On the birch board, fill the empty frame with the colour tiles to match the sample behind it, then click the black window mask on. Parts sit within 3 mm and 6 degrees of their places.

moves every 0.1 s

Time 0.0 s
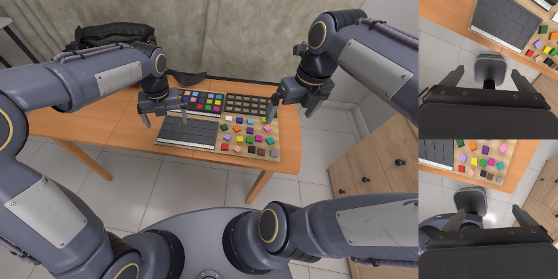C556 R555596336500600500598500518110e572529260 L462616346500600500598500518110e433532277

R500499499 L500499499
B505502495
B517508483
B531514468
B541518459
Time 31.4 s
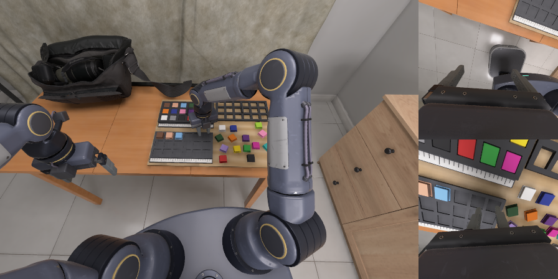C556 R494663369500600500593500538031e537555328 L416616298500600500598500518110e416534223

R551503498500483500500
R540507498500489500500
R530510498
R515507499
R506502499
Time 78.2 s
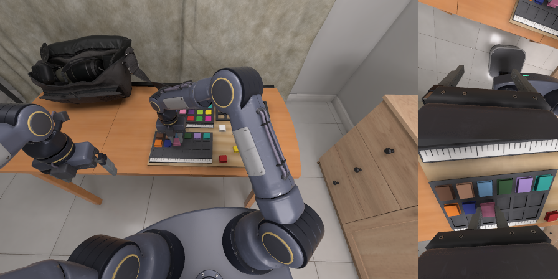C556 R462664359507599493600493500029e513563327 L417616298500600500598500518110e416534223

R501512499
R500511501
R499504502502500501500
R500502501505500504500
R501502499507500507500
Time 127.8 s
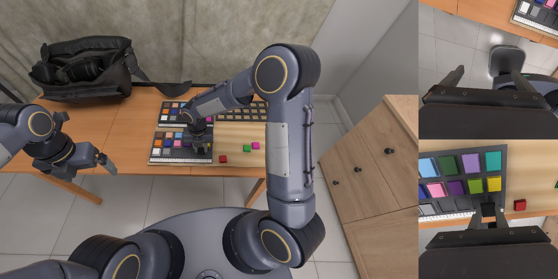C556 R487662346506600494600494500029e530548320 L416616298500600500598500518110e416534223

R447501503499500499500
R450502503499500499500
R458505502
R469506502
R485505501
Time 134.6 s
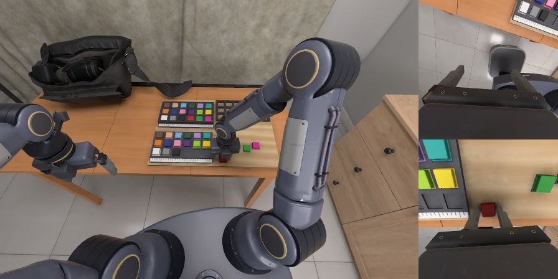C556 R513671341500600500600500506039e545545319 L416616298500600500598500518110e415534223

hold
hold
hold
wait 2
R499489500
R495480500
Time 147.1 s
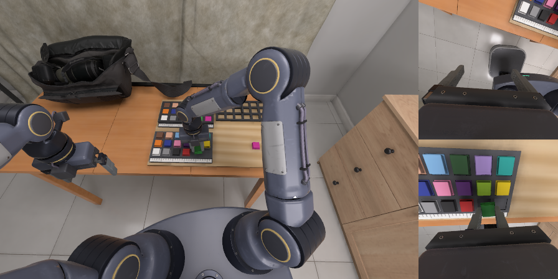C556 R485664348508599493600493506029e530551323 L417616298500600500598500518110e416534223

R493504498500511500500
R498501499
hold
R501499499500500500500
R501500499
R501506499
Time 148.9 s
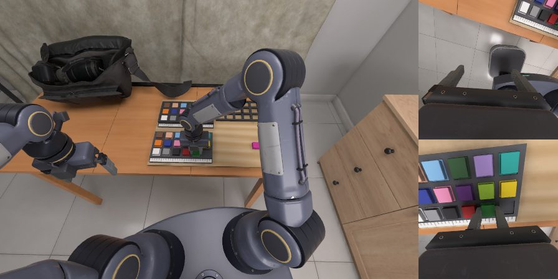C556 R483669348500600500600500500032e528551323 L416616298500600500598500518110e416534223

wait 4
R500500500
R501498500
R502491500
R507484500501500500505
R523483502
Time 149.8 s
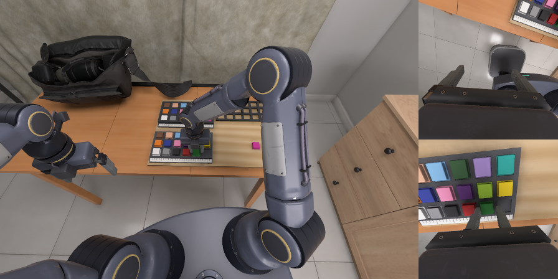C556 R485665348500600500600500500035e530549322 L416616298500600500598500518110e416534223

R540488505500501500500
R550493507
R551497507
R552499507e536496496
R551499507
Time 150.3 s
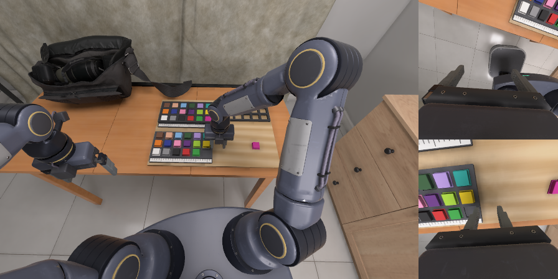C556 R510663352500600500600500499040e546545319 L416616298500600500598500518110e416534223

R552499507
R552499508
R552500507500501500500
R551500507
R551501507
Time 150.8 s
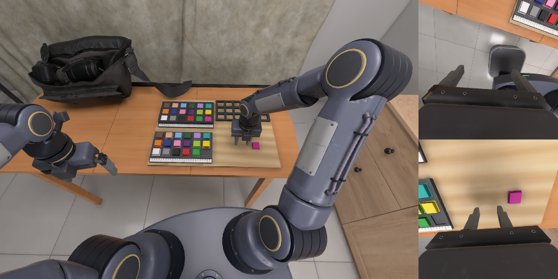C556 R536663356500600500600500498040e562544315 L416616298500600500598500518110e415534223

R549503507
R541507505
R530509503
R515506502
hold
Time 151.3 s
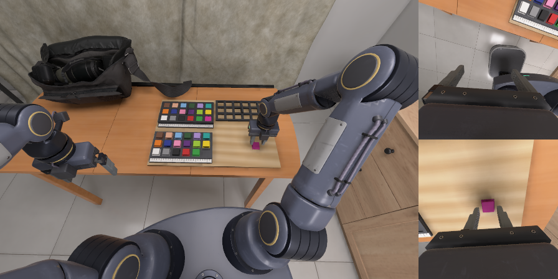C556 R551666359500600500600500498040e570546314 L416616298500600500598500518110e415534223

hold
R500500499
R500501499
R500505499500501500500
R500510499
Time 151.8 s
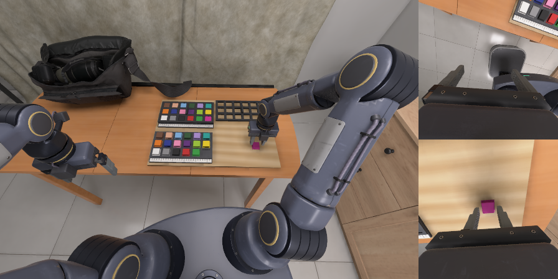C556 R551667359500600500600500497040e570546315 L416616298500600500598500518110e415534223

R500512499500501500500
R500510499
R500505499
hold
hold
R500499499501500500460
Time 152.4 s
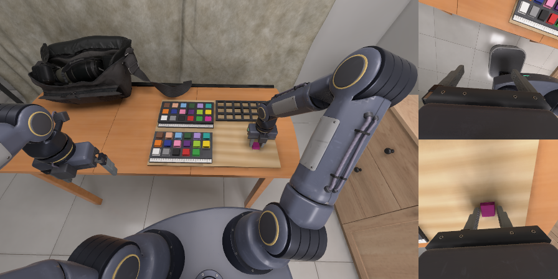C556 R551671359500600499600500497040e569548317 L416616298500600500598500518110e415534223

hold
hold
hold
hold
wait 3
R499490499
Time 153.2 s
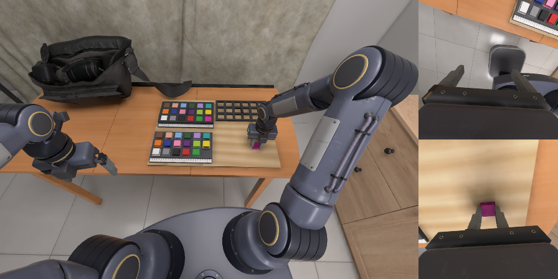C556 R551671359500600500600500497029e569548317 L416616298500600500598500518110e415534223

R496480499
R480476496499500499500
R464481492498500498500
R453488490498499498500
R450494489498499498500e477499508
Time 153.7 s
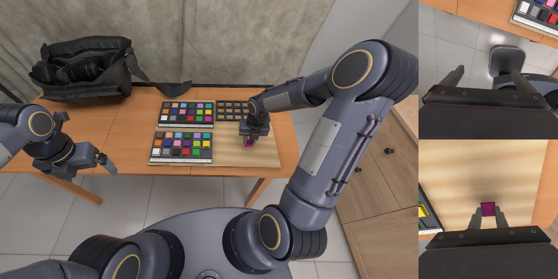C556 R539662356502600499600498497029e563543314 L416616298500600500598500518110e415534224

R449498489497499498500e475503511
R450500489497499498500
R449499489
R449499490498499499500
R451500490498499499500
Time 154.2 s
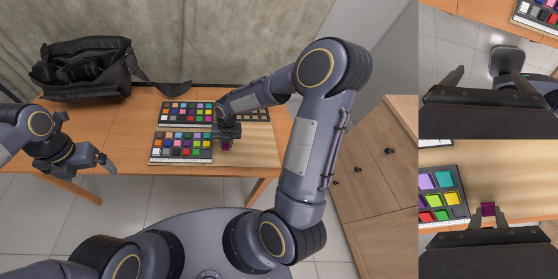C556 R513662351506600495600494499029e548545319 L416616298500600500598500518110e415534223

R453502490498499499500
R459504491
R469506493499500500500
R484505496
hold
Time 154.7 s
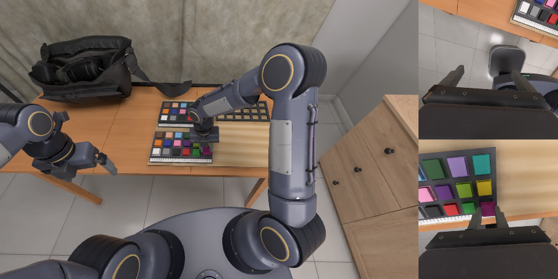C556 R495664347507599492600493500029e536549322 L417616298500600500598500518110e416534223

hold
hold
hold
hold
R500506500
R500511500
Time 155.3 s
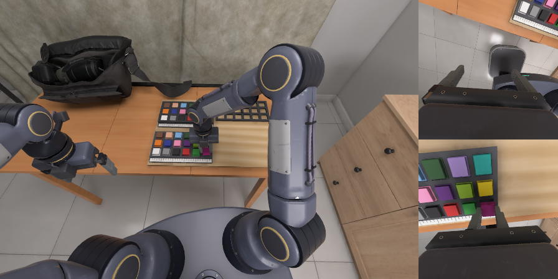C556 R495666347507599492600493500029e535549323 L416616298500600500598500518110e415534223

R499510501501500500500
R498505502502500501500
R499503501505500504500
R501503499507500507500
R501502499506500506500
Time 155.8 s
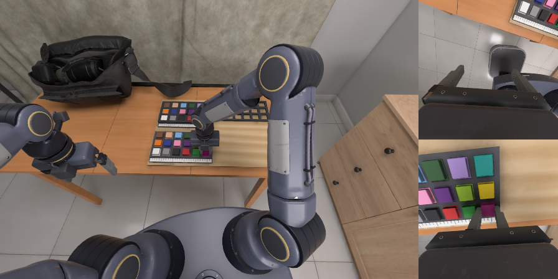C556 R494669348501600499600499500029e535549323 L416616298500600500598500518110e415534223

hold
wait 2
R501499500500500500510
R501499500500500500506
hold
hold
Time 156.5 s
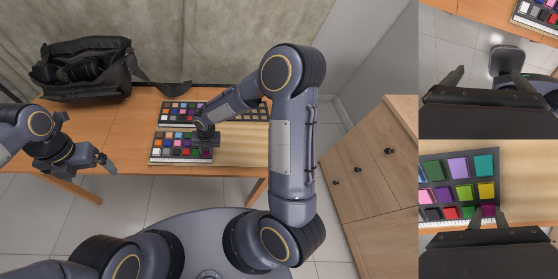C556 R494669348500600500600500499035e536548322 L416616298500600500598500518110e416534223

hold
hold
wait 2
R501491500
R504483504500500500493
R515481519
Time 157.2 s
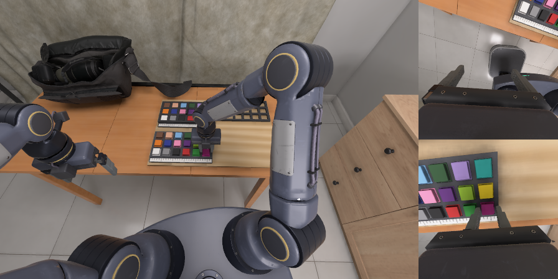C556 R495664349500600500600500500035e537547321 L416616298500600500598500518110e416534223

R527485535
R534492545
R535496548
R535499547e521516515
R536499548e520518516
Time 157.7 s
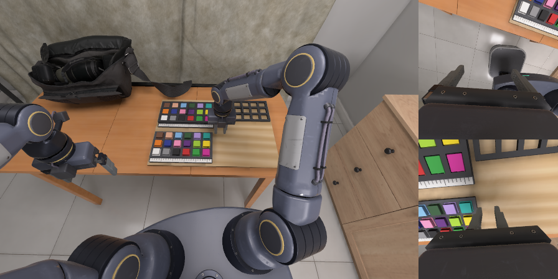C556 R512662372500600499600500499028e548551325 L416616298500600500598500518110e416534223

R536500548
R536500548
R536500548
R536499548
R535500547
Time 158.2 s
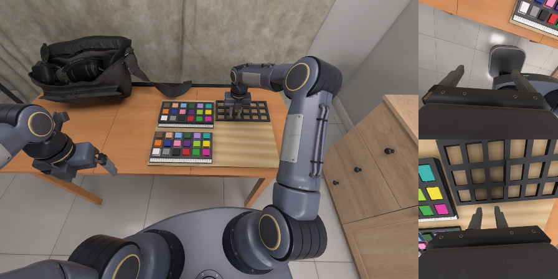C556 R529662397500600499600500499028e555563334 L416616298500600500598500518110e415534223

R534501546
R528503539
R521505529
R511504515
hold
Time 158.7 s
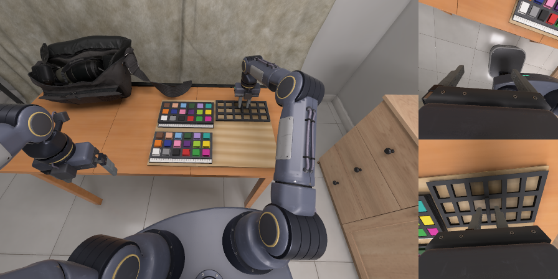C556 R540664413500600499600500499028e556577341 L416616298500600500598500518110e415534223

hold
hold
hold
R499507499
R499515500501500500500
R499517499
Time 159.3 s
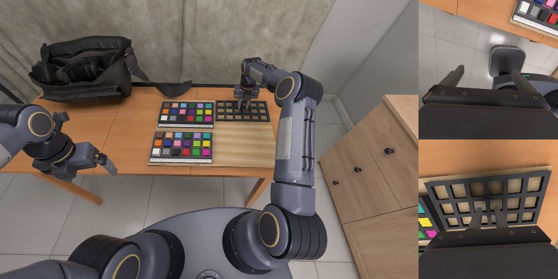C556 R540667413500600500600500499028e556579342 L416616298500600500598500518110e415534223

R500510499
R500504499
hold
hold
R500499499500500500472
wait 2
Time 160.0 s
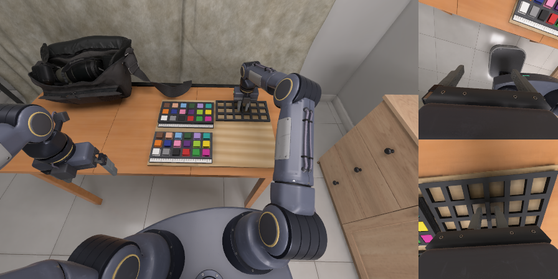C556 R540670413500600500600500499028e556580342 L416616298500600500598500518110e415534223

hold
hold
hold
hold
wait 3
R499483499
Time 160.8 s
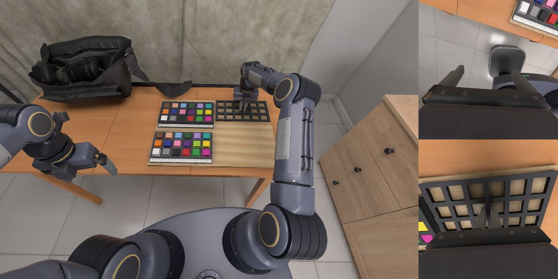C556 R540670413500600500600500499009e556580342 L416616298500600500598500518110e415534223

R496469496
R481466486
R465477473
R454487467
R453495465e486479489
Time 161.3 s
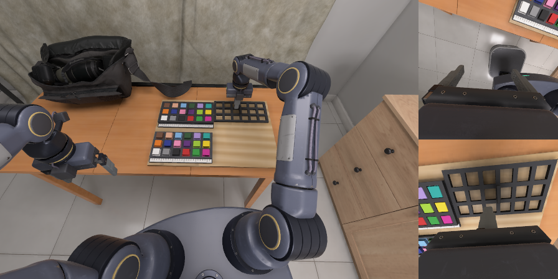C556 R528658404500600501600500499000e552567337 L416616298500600500598500518110e415534223

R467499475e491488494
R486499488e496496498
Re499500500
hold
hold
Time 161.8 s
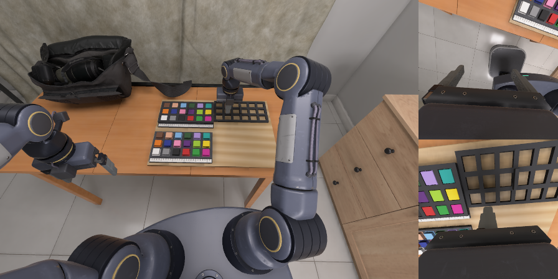C556 R519657397500600500600500499000e550563335 L416616298500600500598500518110e415534223

R516499511500500500528
R532500522
R542503529
R539506527
R529512520
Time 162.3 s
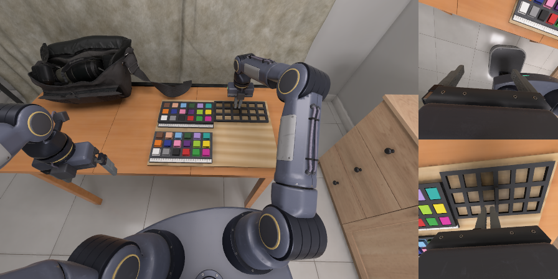C556 R533659408500600500600500499014e554570338 L416616298500600500598500518110e415534223

R518517512
R508512505
R503505501
hold
hold
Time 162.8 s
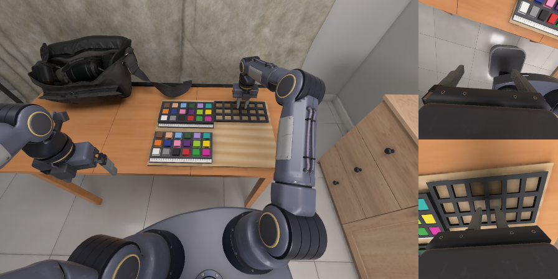C556 R538664411500600500600500499028e556575341 L416616298500600500598500518110e415534223

R499507499500501500500
R499515499
R500516499
R500510499
R500504499
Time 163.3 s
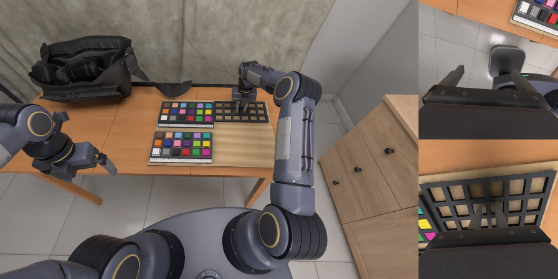C556 R537669411500600500600500499028e555578342 L416616298500600500598500518110e415534223

hold
hold
R501500499500500500472
hold
hold
R500499499
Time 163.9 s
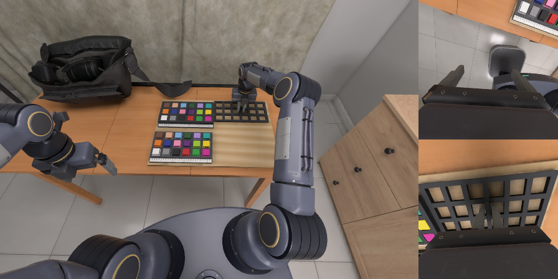C556 R538670411500600500600500499010e555579342 L416616298500600500598500518110e415534223

hold
hold
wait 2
R501493499
R502485499
R501471499
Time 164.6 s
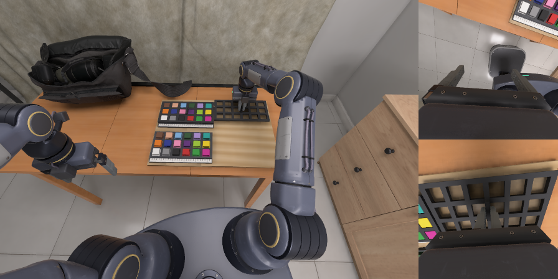C556 R538666411500600500600500498009e555577341 L416616298500600500598500518110e415534223

R497461496
R480466485
R464478473
R453489466
R453495465
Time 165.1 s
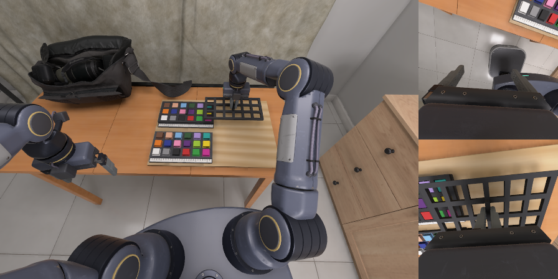C556 R524654400500600500600500498009e552564335 L416616298500600500598500518110e415534223

R452498464e485484490
R451498464
R453498465
R452499465
R452499464
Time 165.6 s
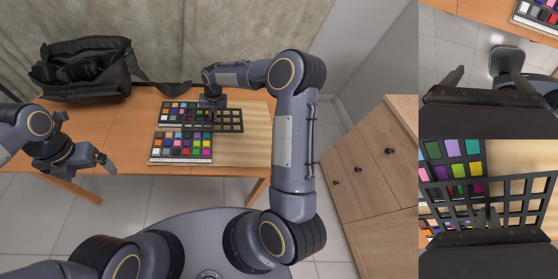C556 R499654382500600500600500498009e542556330 L416615298500600500598500518110e415534223

R453499465
R452499465
R453500465
R453504465
R456509466
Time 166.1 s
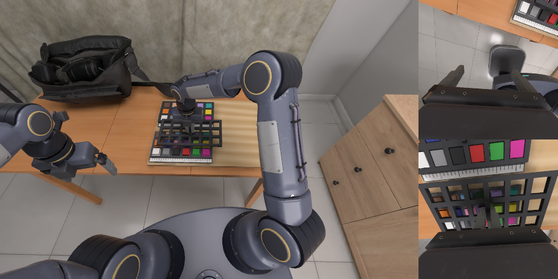C556 R475655364500600500600500498009e528553325 L416616298500600500598500518110e416534223

R466517474
R480521485e483511505
R492516493
hold
hold
hold
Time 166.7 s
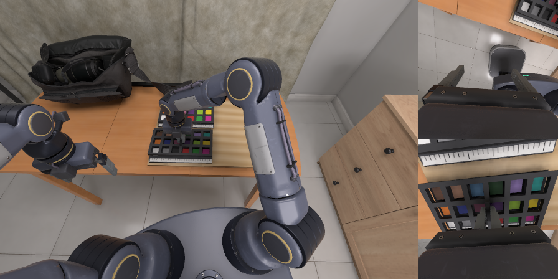C556 R467663359500600500600500498009e520557326 L416616298500600500598500518110e416534223

hold
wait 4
R501501500
R502504500
R502505500
R501505499
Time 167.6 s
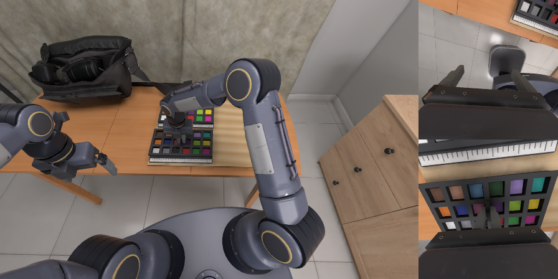C556 R467664359500600500600500499009e520558326 L416616298500600500598500518110e416534223

R501506499
R501507499
R501508499
R501508499
R501511499
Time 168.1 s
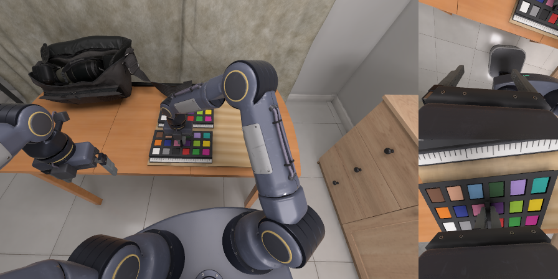C556 R467667359500600500600500499009e519559327 L416616298500600500598500518110e415534224

R501513499
R501513499
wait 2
R501508499
R501503499
R501499499
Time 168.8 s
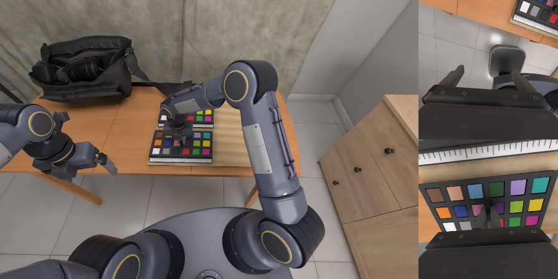C556 R467667359500600500600500499009e519559327 L416616298500600500598500518110e416533224

R501496499
hold
hold
R501497499500499500521
R501499499
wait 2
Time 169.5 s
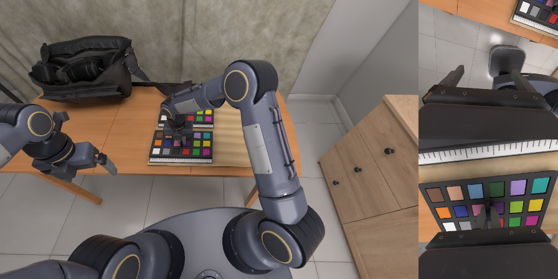C556 R467667359500600500600500499009e519559327 L417616298500600500598500518110e416534223

hold
hold
hold
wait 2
R501489499
R502477498500500500529
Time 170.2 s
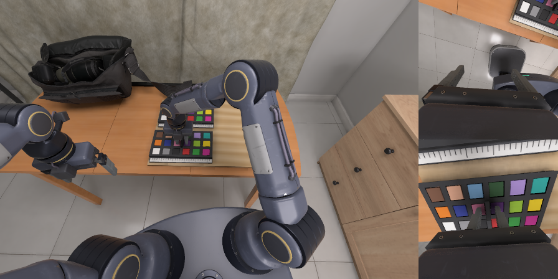C556 R467665359500600500600500499030e520558326 L417616298500600500598500518110e416534223

R505464494
R509457489
R513454484
R517458479
R522462474
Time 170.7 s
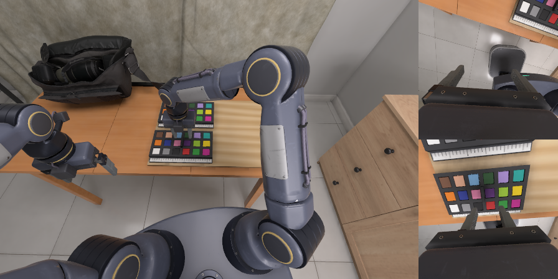C556 R472645353500600500600500499056e529546317 L417616298500600500598500518110e416534223

R524467470
R522477473
R517484478
R510492487
hold
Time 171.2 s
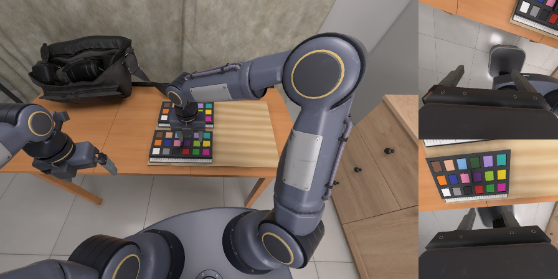C556 R481634342500600500600500499059e540536307 L416616298500600500598500518110e415534224

hold
R501500499
hold
hold
hold
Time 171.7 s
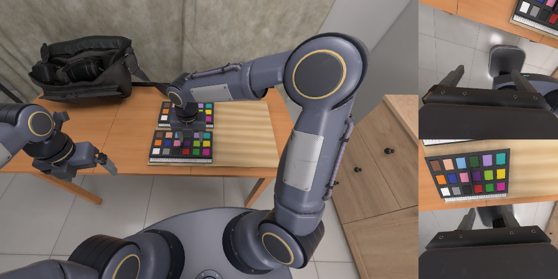C556 R481634341500600500600500499059e540536307 L416616298500600500598500518110e416534223

hold
hold
hold
hold
hold
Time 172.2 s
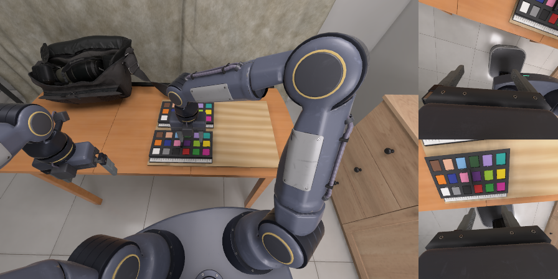C556 R481634341500600500600500499059e540536307 L416616298500600500598500518110e416534223

done
